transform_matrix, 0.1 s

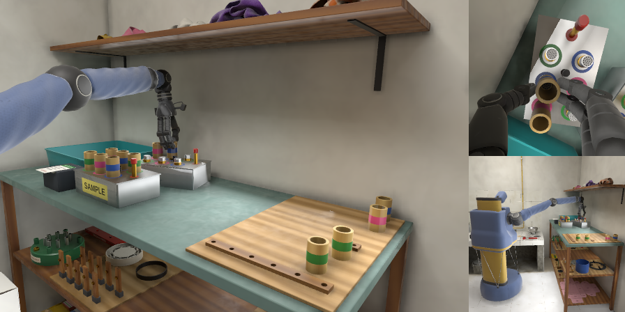R 803 -986 153, -11 -11 -99, -73 68 1, 34, tips 0 -29 176, 15 27 178, -15 27 178. Base. Camera -522 -526 372, 85 -49 -19, -50 -87 2
matrix: -0.670 -0.735 -0.108 0.803 -0.727 0.679 -0.108 -0.986 0.152 0.006 -0.988 0.153; gripper: 0.034; thumb: 0.000 -0.029 0.176; index: 0.015 0.027 0.178; middle: -0.015 0.027 0.178
base: 0.000 0.000 0.000

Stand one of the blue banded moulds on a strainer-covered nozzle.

matrix: -0.670 -0.734 -0.108 0.803 -0.726 0.679 -0.108 -0.986 0.153 0.006 -0.988 0.144; gripper: 0.019; thumb: 0.000 -0.020 0.174; index: 0.015 0.018 0.176; middle: -0.015 0.019 0.176
